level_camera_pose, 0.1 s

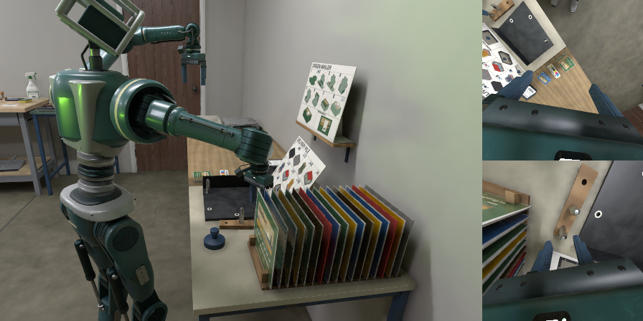R 81 537 1022, 0 100 0, -64 0 77, 40. L -207 136 1385, 0 100 0, -77 0 64, 110. Base. Camera 651, 1 34 94, 100 -4 0
R520634506500600500436500577040 L448534596500600500423500564110 B500500500

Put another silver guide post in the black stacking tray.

R520640506
